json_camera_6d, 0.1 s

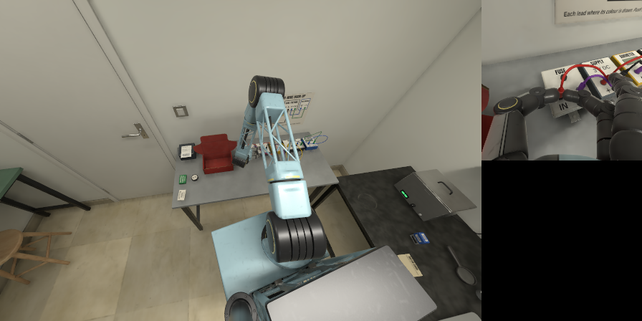R 50 -82 1253, 19 -29 94, 98 15 -16, 4, tips 0 -16 159, 30 94 177, 0 11 161, -30 94 176. Camera 1025, 0 -60 -80
{"arm": {"position": [0.050, -0.082, 1.253], "rotation": [0.092, -0.947, -0.307, 0.977, 0.146, -0.157], "gripper": 0.004, "thumb": [0.000, -0.016, 0.159], "index": [0.030, 0.094, 0.177], "middle": [0.000, 0.011, 0.161], "ring": [-0.030, 0.094, 0.176]}}

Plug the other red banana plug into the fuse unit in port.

{"arm": {"position": [0.050, -0.079, 1.257], "rotation": [0.091, -0.948, -0.305, 0.977, 0.145, -0.158], "gripper": 0.000, "thumb": [0.000, 0.002, 0.147], "index": [0.030, 0.094, 0.177], "middle": [0.000, -0.017, 0.141], "ring": [-0.030, 0.094, 0.176]}}
